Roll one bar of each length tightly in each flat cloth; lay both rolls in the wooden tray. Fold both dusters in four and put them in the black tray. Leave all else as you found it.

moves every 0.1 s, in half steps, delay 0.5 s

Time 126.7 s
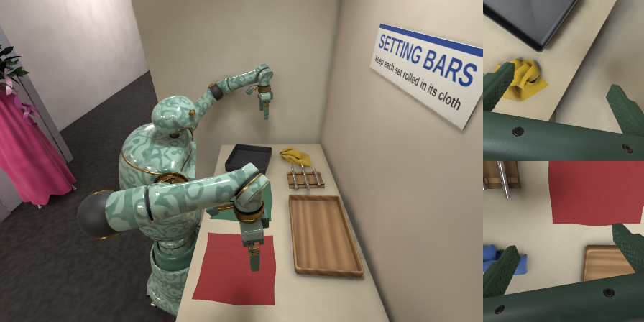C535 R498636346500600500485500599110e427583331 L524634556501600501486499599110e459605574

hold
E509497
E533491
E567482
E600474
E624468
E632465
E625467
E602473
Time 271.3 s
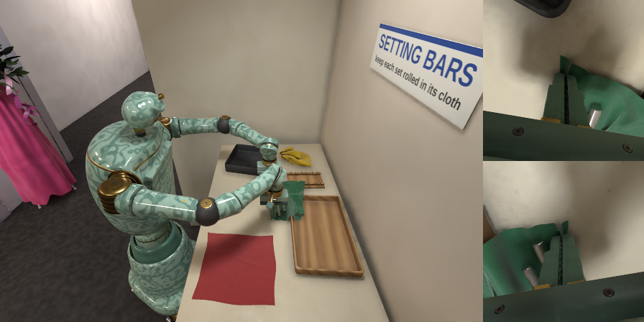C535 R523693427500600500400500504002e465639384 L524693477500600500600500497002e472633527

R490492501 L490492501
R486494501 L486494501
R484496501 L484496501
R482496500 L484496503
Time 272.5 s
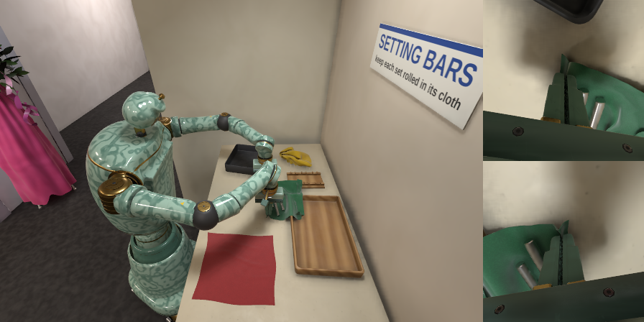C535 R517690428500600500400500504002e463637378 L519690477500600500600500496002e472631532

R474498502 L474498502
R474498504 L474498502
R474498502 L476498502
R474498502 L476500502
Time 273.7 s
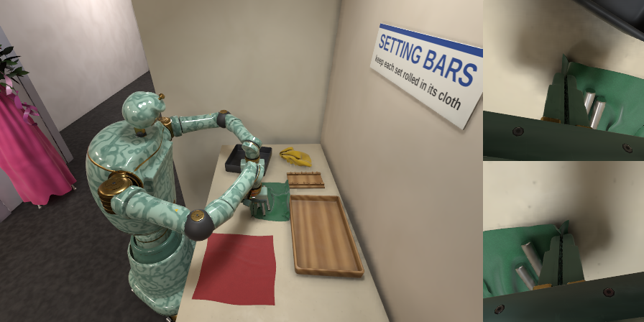C535 R502690428500600500400500506002e460637368 L504690478501600500600500495002e469631541

R494498499 L492498499
R484496501 L484496501
R476496502 L476496502
R472496501 L474496502
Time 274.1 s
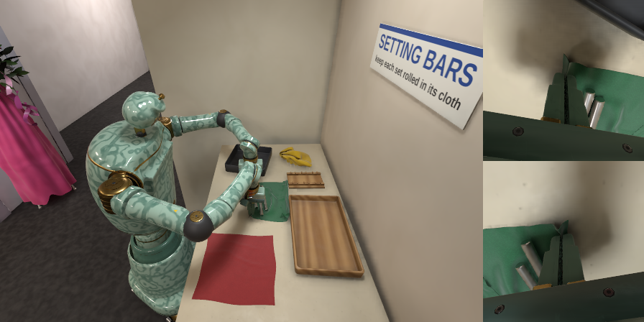C535 R500690429500600500400500506002e460636368 L502690478500600500600500495002e469631542

R472498501 L474498502500502502500
R474498502 L476498502
R474498502500502500500 L476498502
R472498501 L474500502
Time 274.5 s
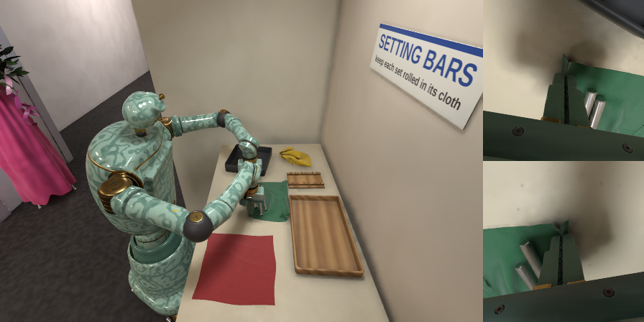C535 R498690429500600500400500506002e459636367 L501690478500600500600500494002e469631543

R472500501 L474500504
R474500504 L476498504500502500500
R474498502 L476498502
R474498502 L474498502
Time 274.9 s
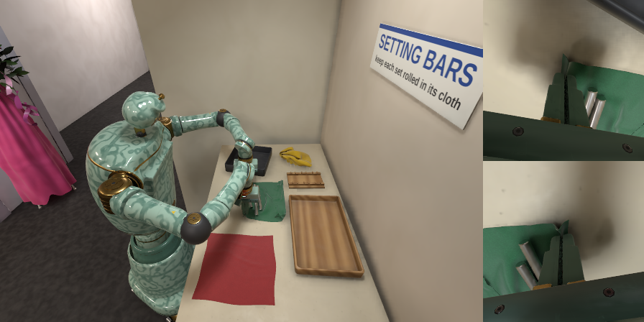C535 R492690429500600500400500506002e458635364 L495689478500600500600500494002e468631545

R474498502500502502500 L474498502
R474498502 L476498502
R474498502 L476500502
R474500502 L476500502
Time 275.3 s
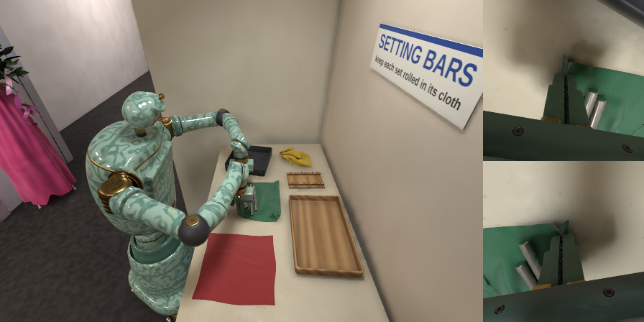C535 R487690429500600500400500507002e457635363 L491690479500600500600500493002e467632547

R474500502 L476498502500502500500
R472498501 L474498504
R472498501 L474500502
R474498504 L476500502
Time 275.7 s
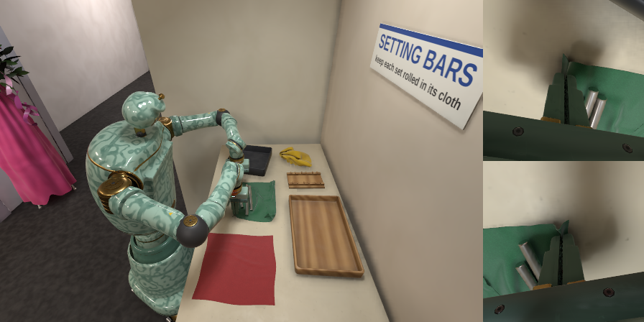C535 R482690430500600500400500508002e457634361 L486690479500600500600500493002e467632548

R478498502 L480498502
R482498502 L484498503
R486500501 L484498501
R486500501498502500500 L486498501
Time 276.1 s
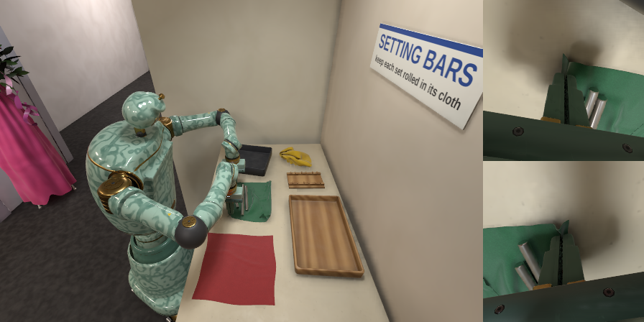C535 R477690430500600500400500508002e456634360 L481690479500600500600500492002e466633550

R488498501 L488500501
R488498501500500500500 L488500501
R490498501 L490498501
hold
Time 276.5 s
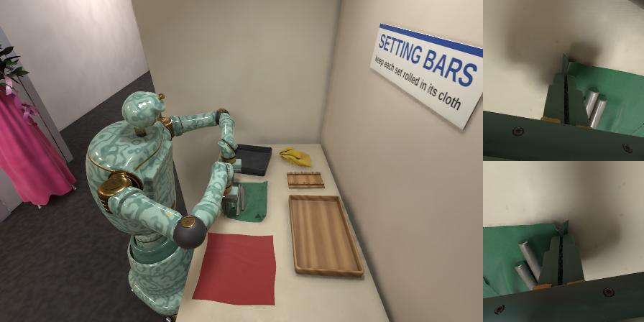C535 R472690430500600500400500508002e456633359 L477690479500600500600500492002e466633551

R496498500
hold
hold
hold
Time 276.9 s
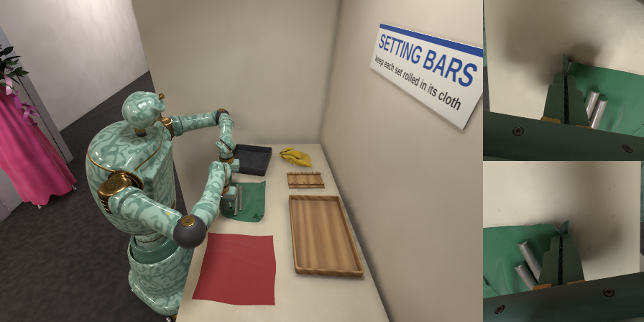C535 R470690431500600500400500509002e456633359 L474690479500600500600500492002e466633551

hold
hold
hold
R498504500 L496504500
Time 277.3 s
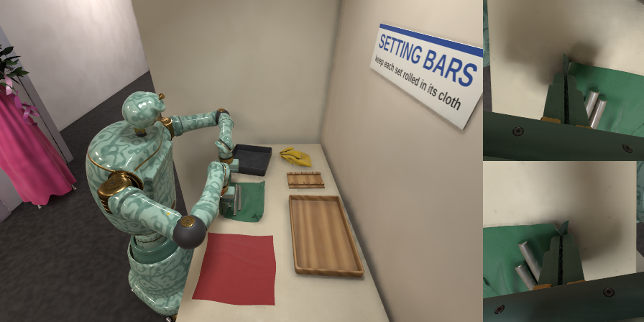C535 R469690431500600500400500509002e456633359 L474690480500600500600500492002e466633551

R496508500 L496508500
R496510500 L496510502
R496508502500500500510 L496508502500500500510
R494506501500500500506 L496506500500500500506
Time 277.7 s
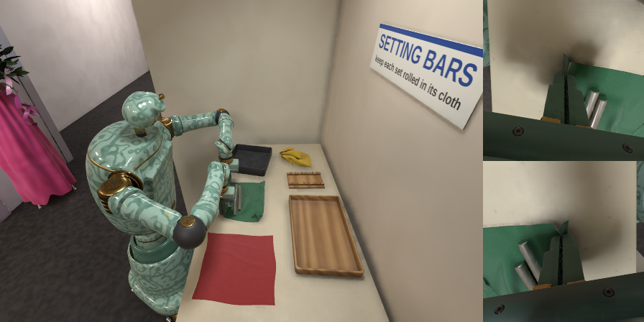C535 R469690431500600500400500509002e456633359 L474690479500600500600500492002e466633551

R494502501500500500505 L496502500
R496500500 L494500499500500500507
R496498500500500498514 L494498501500500500514
R494498499 L494498501
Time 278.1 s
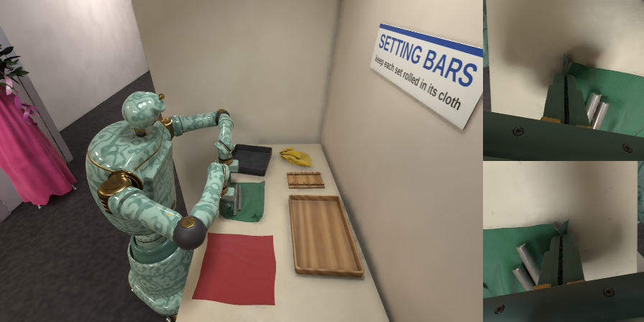C535 R469691430500600500400500509002e455634359 L473691480500600500600500492002e466634551

R494498501500500500500
hold
hold
L498498500
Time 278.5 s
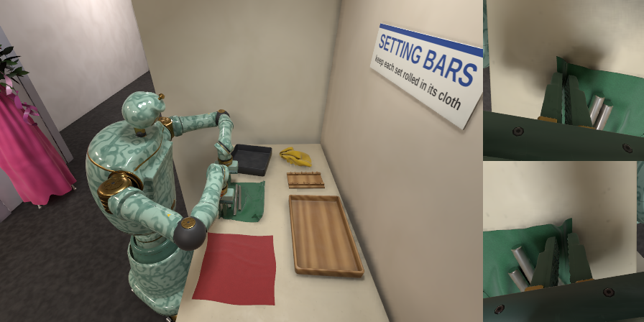C535 R468692431499600500400499509013e455634359 L473692480500600500600500492013e466635551

hold
R498496500 L498496500
R498488500 L498486500
R496478500 L496474500
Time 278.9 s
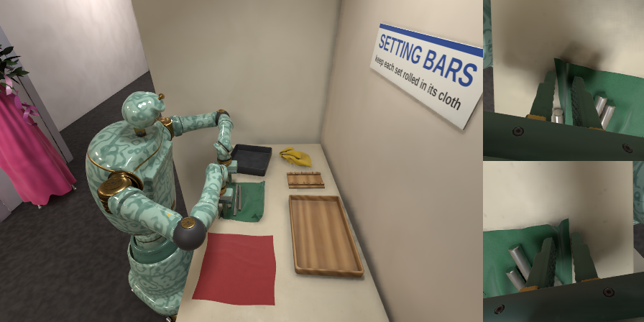C535 R467692431500600500400500509020e455634359 L472692480500600500600500492020e465635552

R496472500 L496468498
R496472498 L497470494
R497472492 L500476478500494500500
R498474482500500500503 L502482458500486500503
R497478468 L505490444500482500500
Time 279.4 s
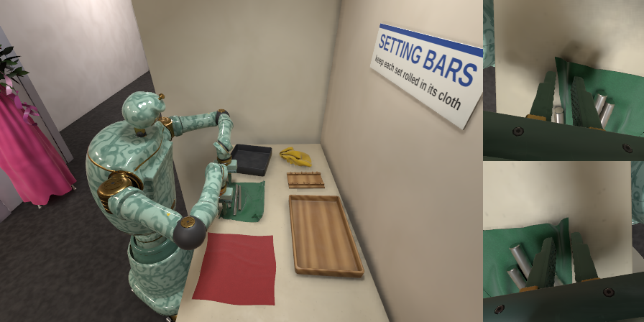C535 R467691431500600500400500509020e455633359 L472690480500600500600500492020e466634552

R496484455 L505498440500482500500
R497486449 L506500438500482500500
R495488447 L506498436500482500503
R497490447 L506498438500482500500
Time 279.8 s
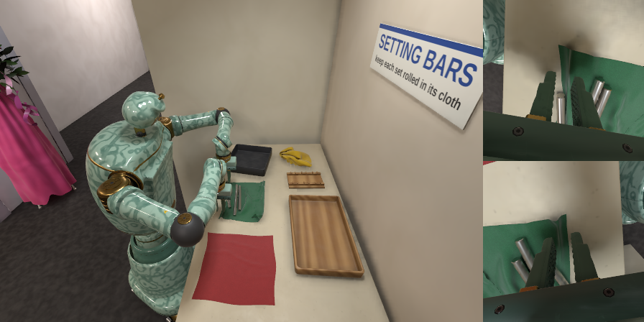C535 R467685430500600500400500509022e455629358 L472685477500600500600500495021e466631550

R497490449e465506463 L505500442500482500500
R497492470 L501500464
R499496490 L499498488498496498500
hold
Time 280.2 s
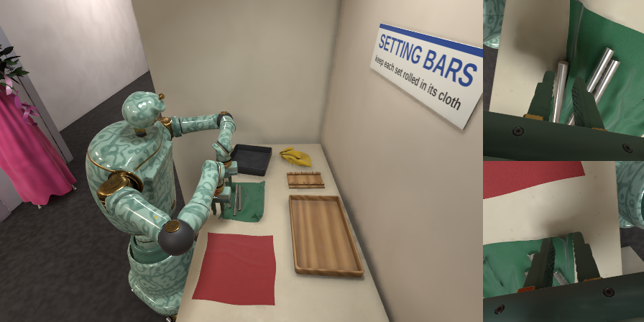C535 R466681419500600500400500509023e448627348 L473684462500600500599500510026e471632534

L500500502
L500500498500500500497
L500504498
L498508500500502500500
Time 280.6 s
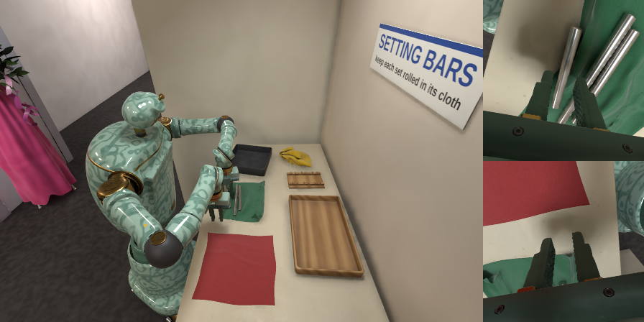C535 R466680412500600500400500509023e443627343 L474684454500600500598500519026e472633526

L498512498
R498500500 L500510498500502500500
L500510498500502500500
L500510498500502500500
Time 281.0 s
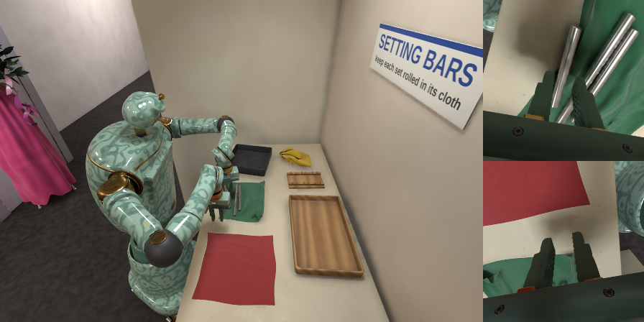C535 R466680412500600500400500509023e443627343 L474684454500600500598500519023e472633526

L500510498
L500510498500502500500
L500512498
L498512500
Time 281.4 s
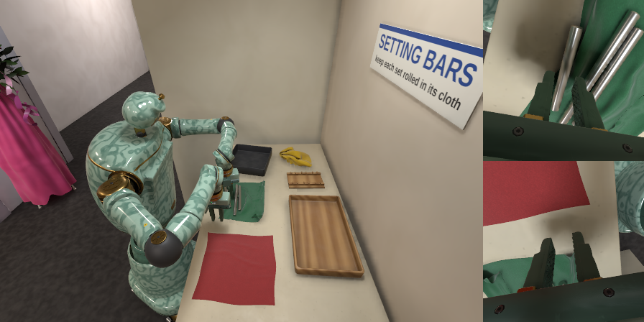C535 R466680412500600500400500509023e443627343 L474687454500600500598500517023e472634526

L498510500
L498510500
L500510500
L500510500
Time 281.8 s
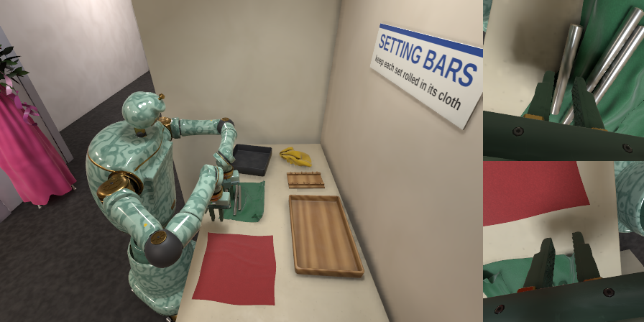C535 R466680412500600500400500509023e443627343 L475689453500600500599500516023e472635525

hold
hold
hold
hold
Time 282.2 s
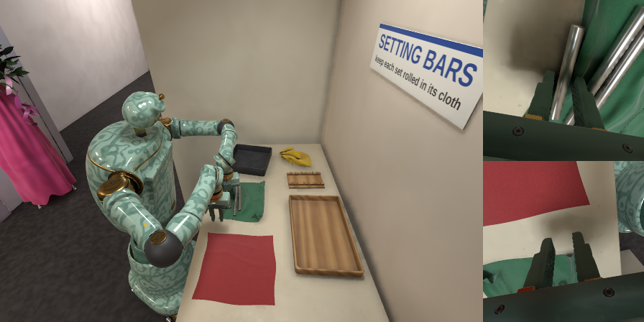C535 R466680412500600500400500509023e443627343 L474691453500600500599500516023e472637525

L498500502500500500494
hold
L500500500500500500494
L500498500
L498498500500500500495
hold
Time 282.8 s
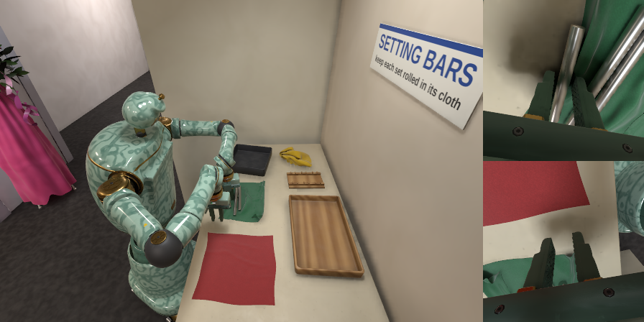C535 R466680412500600500400500509023e443627343 L475692453500600500599500516023e472638525

hold
hold
L500488500
L500478500
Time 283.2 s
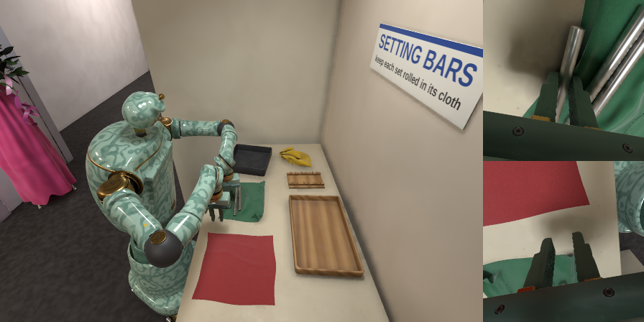C535 R466680412500600500400500509023e443627343 L475692453500600500599500516014e472638525

L500472500
L504470500
L514472501500506500500
L526474500500512500500
L538478499500520500500
L546486498500522498500
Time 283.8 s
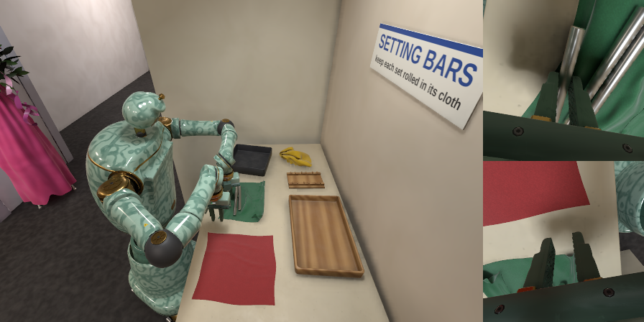C535 R466680412500600500400500509023e443627343 L475690453500600500599500516014e472637525

L552496499500518498500
L552504499500512500500
L552510499
L546512498
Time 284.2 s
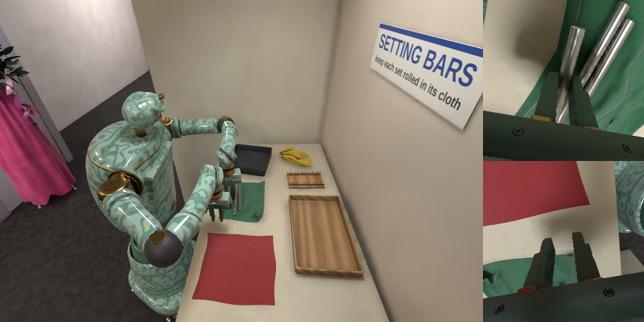C535 R466680412500600500400500509023e443627343 L478685453500600500599500512014e472632525

L528508499
L510502499498500498500
hold
hold
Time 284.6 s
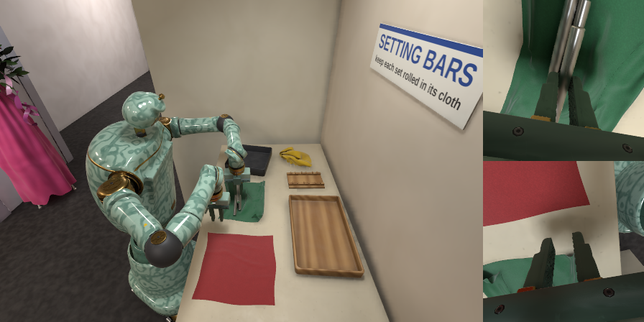C535 R466680412500600500400500509023e443627343 L488684453499600500600501499014e473630523

L484498503
L470500503500502500500
L464500503
L466500501
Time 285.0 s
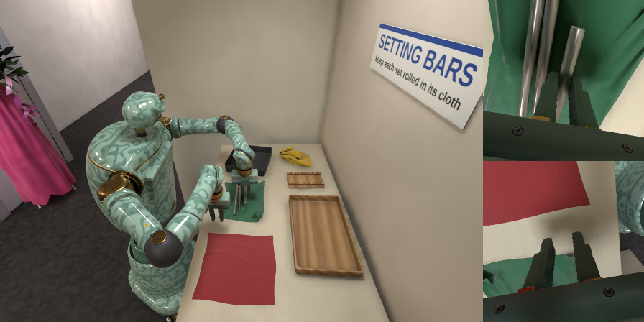C535 R466680412500600500400500509023e443627343 L495686453500600500600500498014e473630521

L472502501
L480506502502502500500
L488508501
L494508499
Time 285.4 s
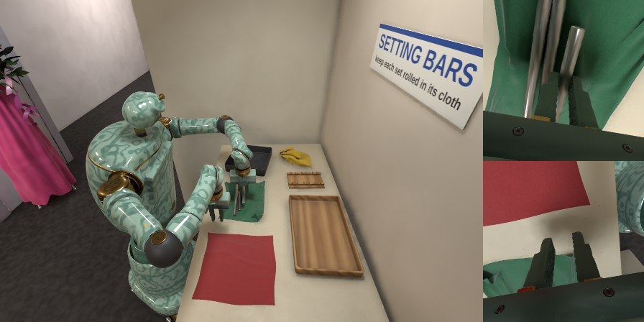C535 R466680412500600500400500509023e443627343 L491686453500600500600500497014e473631523

L496504500
hold
hold
hold
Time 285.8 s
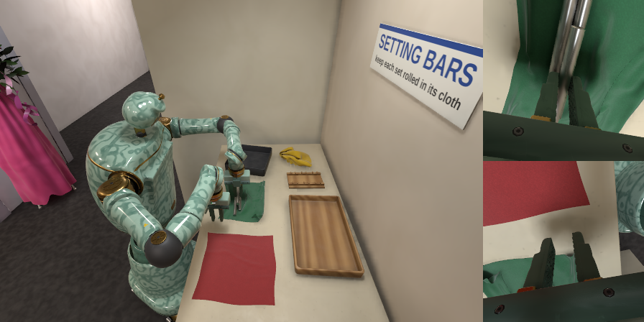C535 R466680412500600500400500509023e443627343 L486687453500600500600500496014e472632524

hold
L500500500
L500502500
L498504500
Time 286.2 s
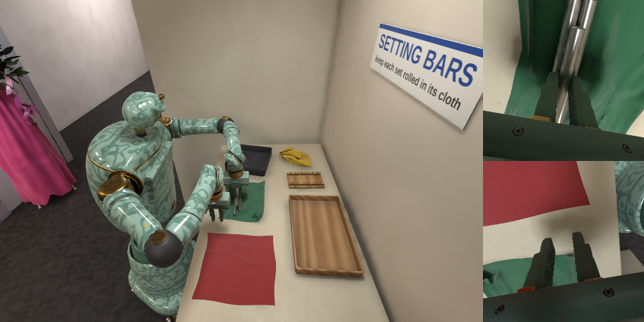C535 R466680412500600500400500509023e443627343 L486688453500600500600500496014e472632524

L498502502
L498502502
L498502500
L498502500
L498498500
hold
